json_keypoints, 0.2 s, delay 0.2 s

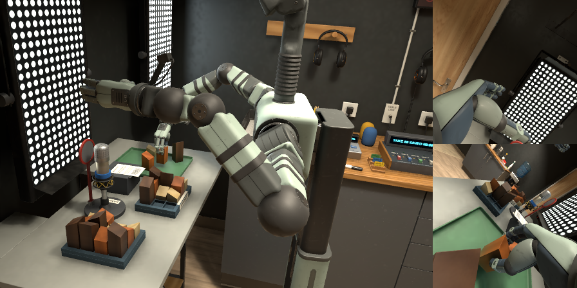R 501 -328 76, 2 12 -99, 17 98 12, 33, tips 12 16 105, 20 62 105, 5 62 105, -8 34 51. L 473 309 515, 45 -89 -9, -90 -44 -4, 81, tips 13 10 103, 18 -89 104, 3 -89 105, -11 -90 102. Base. Camera 174 1060 710, 6 -92 -38, -99 -10 7
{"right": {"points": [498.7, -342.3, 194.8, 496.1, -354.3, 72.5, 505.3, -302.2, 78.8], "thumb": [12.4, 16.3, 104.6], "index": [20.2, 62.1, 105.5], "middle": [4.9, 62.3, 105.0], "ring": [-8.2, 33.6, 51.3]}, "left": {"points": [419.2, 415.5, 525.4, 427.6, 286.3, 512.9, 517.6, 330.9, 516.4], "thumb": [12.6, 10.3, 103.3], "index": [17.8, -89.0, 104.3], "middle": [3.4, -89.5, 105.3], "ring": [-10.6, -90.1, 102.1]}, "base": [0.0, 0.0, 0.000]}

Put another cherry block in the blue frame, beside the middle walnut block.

{"right": {"points": [478.8, -295.2, 248.6, 474.6, -301.0, 127.3, 492.0, -267.1, 131.1], "thumb": [13.6, 32.1, 101.4], "index": [19.6, 54.6, 104.1], "middle": [4.5, 54.6, 103.0], "ring": [-8.2, 33.6, 48.6]}, "left": {"points": [418.3, 415.9, 525.5, 426.8, 286.6, 513.0, 516.8, 331.3, 516.7]}}
